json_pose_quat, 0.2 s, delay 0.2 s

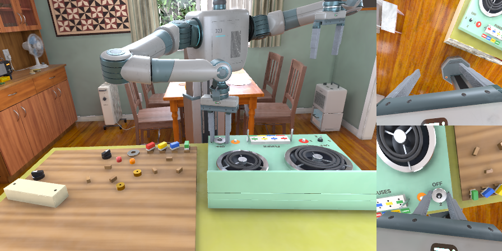R 461 -276 76, 0 0 -100, -76 -65 0, 47. L 459 262 329, 0 0 -100, 0 -100 0, 128. Base. Camera 1165 -752 507, -82 40 -40, 46 89 -5
{"right": {"position": [0.461, -0.276, 0.076], "rotation": [0.001, -0.907, 0.421, 0.000], "gripper": 0.047}, "left": {"position": [0.459, 0.262, 0.329], "rotation": [0.000, -1.000, 0.000, 0.001], "gripper": 0.128}, "base": [0.000, 0.000, 0.000]}

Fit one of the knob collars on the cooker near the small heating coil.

{"right": {"position": [0.462, -0.276, 0.075], "rotation": [0.001, -0.905, 0.425, 0.000], "gripper": 0.064}}
